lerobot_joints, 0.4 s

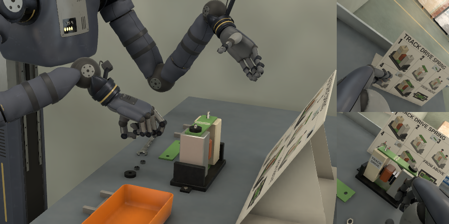R joints 16 46 -37 133 26 -67 42, 441 -128 92, 11 20 -97, 94 31 17, 23, tips 17 20 107, 17 74 107, 6 43 74, -10 40 66, -22 39 59. L joints 27 14 -2 118 40 -87 88, 577 125 264, 27 -90 -33, -80 -40 44, 96, tips 15 12 123, 21 -106 124, 4 -106 125, -13 -107 122, -28 -104 102. Torso joints 721. Base. Camera 1103 -1195 585, -46 83 -32, 87 50 3
{"right_j1.pos": 16.1, "right_j2.pos": 46.1, "right_j3.pos": -36.9, "right_j4.pos": 133.2, "right_j5.pos": 26.1, "right_j6.pos": -66.7, "right_j7.pos": 42.3, "right_grip.pos": 24, "right_thumb_x.pos": 16.9, "right_thumb_y.pos": 20.2, "right_thumb_z.pos": 106.5, "right_index_x.pos": 16.5, "right_index_y.pos": 73.8, "right_index_z.pos": 107.4, "right_middle_x.pos": 6.4, "right_middle_y.pos": 43.2, "right_middle_z.pos": 73.7, "right_ring_x.pos": -9.8, "right_ring_y.pos": 40.5, "right_ring_z.pos": 66.1, "right_little_x.pos": -21.6, "right_little_y.pos": 38.8, "right_little_z.pos": 59.4, "left_j1.pos": 27.3, "left_j2.pos": 13.6, "left_j3.pos": -2.2, "left_j4.pos": 117.6, "left_j5.pos": 39.7, "left_j6.pos": -86.7, "left_j7.pos": 88.0, "left_grip.pos": 100, "left_thumb_x.pos": 15.0, "left_thumb_y.pos": 12.0, "left_thumb_z.pos": 123.1, "left_index_x.pos": 21.1, "left_index_y.pos": -105.6, "left_index_z.pos": 124.2, "left_middle_x.pos": 4.0, "left_middle_y.pos": -106.2, "left_middle_z.pos": 125.3, "left_ring_x.pos": -12.6, "left_ring_y.pos": -106.9, "left_ring_z.pos": 121.5, "left_little_x.pos": -28.2, "left_little_y.pos": -104.4, "left_little_z.pos": 102.2, "t1.pos": 720.8, "forward.pos": 0.0, "left.pos": 0.0, "turn_left.pos": 0.0}

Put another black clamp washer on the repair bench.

{"right_j1.pos": 31.6, "right_j2.pos": 38.6, "right_j3.pos": -35.9, "right_j4.pos": 127.9, "right_j5.pos": 35.1, "right_j6.pos": -77.8, "right_j7.pos": 39.5, "right_grip.pos": 25, "right_thumb_x.pos": 16.6, "right_thumb_y.pos": 19.8, "right_thumb_z.pos": 106.7, "right_index_x.pos": 16.5, "right_index_y.pos": 73.8, "right_index_z.pos": 107.3, "right_middle_x.pos": 6.4, "right_middle_y.pos": 43.4, "right_middle_z.pos": 73.4, "right_ring_x.pos": -9.9, "right_ring_y.pos": 40.8, "right_ring_z.pos": 66.0, "right_little_x.pos": -21.4, "right_little_y.pos": 38.7, "right_little_z.pos": 59.4, "left_j1.pos": 27.4, "left_j2.pos": 13.6, "left_j3.pos": -2.3, "left_j4.pos": 117.6, "left_j5.pos": 39.7, "left_j6.pos": -86.7, "left_j7.pos": 88.0, "left_grip.pos": 100, "left_thumb_x.pos": 15.0, "left_thumb_y.pos": 11.9, "left_thumb_z.pos": 123.1, "left_index_x.pos": 21.1, "left_index_y.pos": -105.6, "left_index_z.pos": 124.2, "left_middle_x.pos": 4.0, "left_middle_y.pos": -106.2, "left_middle_z.pos": 125.3, "left_ring_x.pos": -12.6, "left_ring_y.pos": -106.9, "left_ring_z.pos": 121.5, "left_little_x.pos": -28.2, "left_little_y.pos": -104.4, "left_little_z.pos": 102.2, "t1.pos": 720.7, "forward.pos": -0.1, "left.pos": 0.0, "turn_left.pos": 0.0}
